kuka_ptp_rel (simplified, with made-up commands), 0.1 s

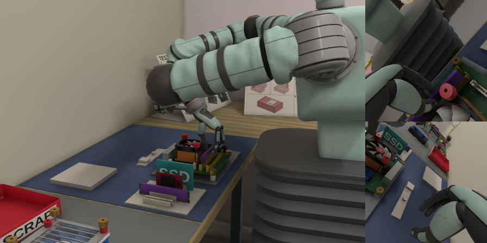R joints 72 72 -75 96 129 -53 -29, 507 -222 130, 0 1 -100, 35 94 0, 28, tips 13 19 104, 20 60 106, 5 60 105. L joints 80 13 -79 81 143 -109 -70, 319 -60 66, 3 -2 -100, 99 -13 4, 6, tips 12 -31 104, 20 -50 105, 2 -49 105. Torso joints 258. Base. Camera 82 979 449, 28 -92 -27, -96 -29 0

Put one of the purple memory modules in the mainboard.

R: PTP_REL {A1 0.00, A2 0.04, A3 0.00, A4 0.06, A5 -0.03, A6 0.02, A7 0.02}
R: GRIP(28.5)
L: PTP_REL {A1 0.33, A2 0.16, A3 0.11, A4 0.28, A5 0.38, A6 -0.10, A7 0.27}
L: GRIP(9.1)
